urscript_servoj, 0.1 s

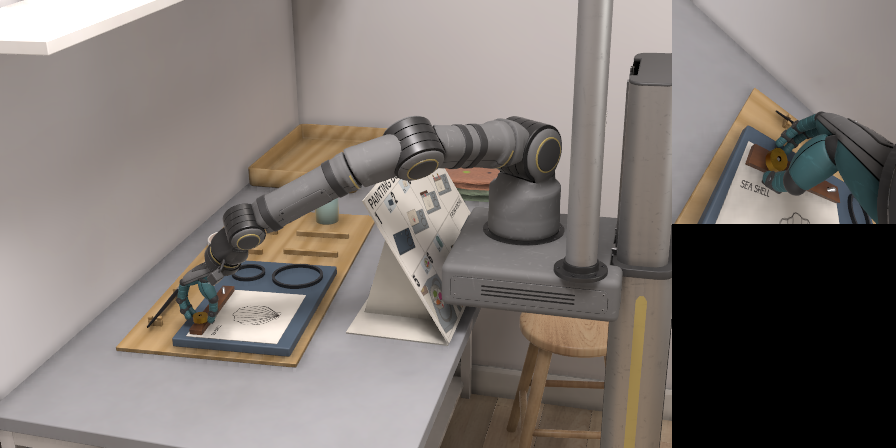R joints -57 72 -41 59 10 35 55, 591 305 56, 0 0 -100, 97 -22 0, 33, tips 12 17 104, 20 63 105, 5 62 105. Torso joints 584. Base. Camera -179 1726 885, 31 -87 -38, -95 -32 -4
servoj([-0.9931, 1.2533, -0.7070, 1.0213, 0.1787, 0.6073, 0.9516])
rq_move(149)
set_thumb([0.012, 0.017, 0.104])
set_index([0.020, 0.063, 0.105])
set_middle([0.005, 0.062, 0.105])
set_torso([0.584])
set_base([0.000, 0.000, 0.0000])

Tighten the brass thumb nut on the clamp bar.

servoj([-0.8942, 1.1435, -0.5330, 1.1380, 0.1510, 0.4139, 0.6211])
rq_move(150)
set_thumb([0.012, 0.016, 0.104])
set_index([0.020, 0.062, 0.105])
